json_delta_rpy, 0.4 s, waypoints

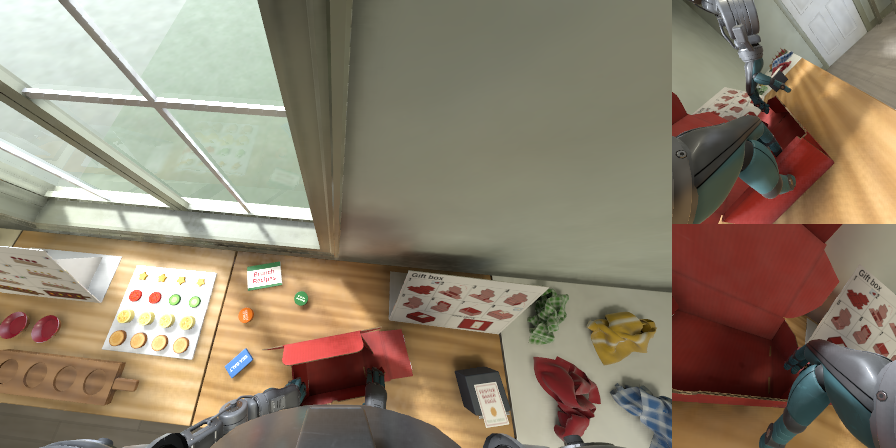R -27 -105 70, -5 2 -100, 97 -24 -5, 95, tips 15 -8 124, 21 101 125, 4 103 125, -13 102 121. L -17 134 60, 21 -15 -97, -6 98 -16, 9, tips 15 -32 124, 15 -67 125, 7 -44 70, -10 -41 62. Base. Head 0 69. Camera 216 0 963, 36 0 -93, 0 -100 0

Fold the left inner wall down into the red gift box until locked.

{"right": {"position": {"x": 15.3, "y": 0.6, "z": 38.1}, "rotation": {"roll": -0.5, "pitch": -1.8, "yaw": 3.1}, "grip": 1.00, "thumb": {"thumb_x": 0.1, "thumb_y": -27.8, "thumb_z": -16.8}, "index": {"index_x": 0.0, "index_y": 28.2, "index_z": -17.6}, "middle": {"middle_x": 0.0, "middle_y": 27.0, "middle_z": -16.6}, "ring": {"ring_x": 0.0, "ring_y": 26.2, "ring_z": -15.8}}, "left": {"position": {"x": -0.1, "y": -0.2, "z": -0.6}, "thumb": {"thumb_x": 0.2, "thumb_y": 0.3, "thumb_z": 0.0}, "index": {"index_x": 0.1, "index_y": 1.5, "index_z": -0.2}, "middle": {"middle_x": -1.0, "middle_y": 0.1, "middle_z": 2.3}, "ring": {"ring_x": 0.0, "ring_y": 0.4, "ring_z": 2.1}}, "base": {"forward": 0.1, "left": 0.0, "turn_left": 0.0}, "head": {"pan": 0.0, "tilt": -0.1}}
